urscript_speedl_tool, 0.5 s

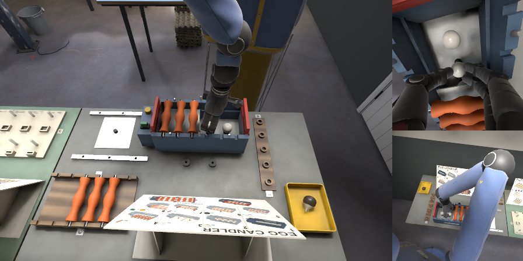R 44 669 488, -12 99 3, -32 -1 -95, 20, tips 0 -21 176, 15 21 178, -15 22 178. Base. Camera 1570, -2 83 56, 100 2 0

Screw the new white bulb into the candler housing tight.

speedl(in_tool([0.008, -0.001, 0.002, -0.15, -0.20, 0.98]), a=5)
rq_move(250)
set_thumb([0.000, 0.002, 0.000])
set_index([0.000, -0.003, -0.001])
set_middle([0.000, -0.002, 0.001])
set_base([0.000, 0.000, 0.000])
